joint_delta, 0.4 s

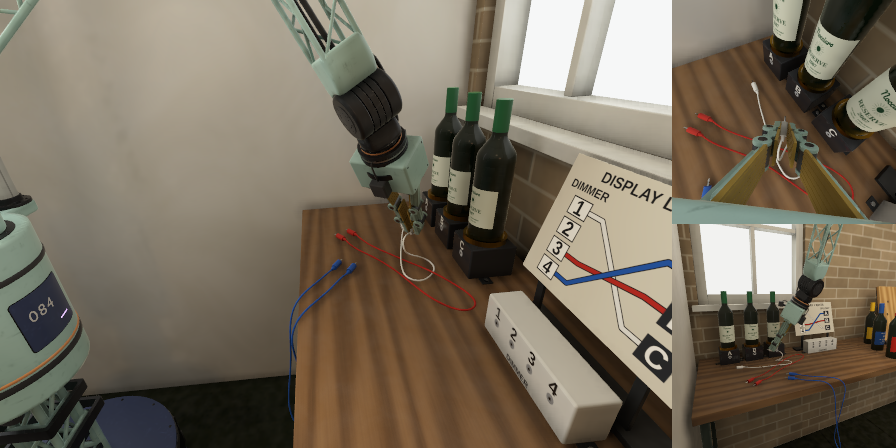R joints 2 48 103 -107 -24 -118, 934 106 101, 36 38 -85, 76 -65 3, 12. Torso joints 144. Camera 724 -607 466, 4 90 -44, 100 -7 -6

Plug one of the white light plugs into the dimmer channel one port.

R554490530577540540488
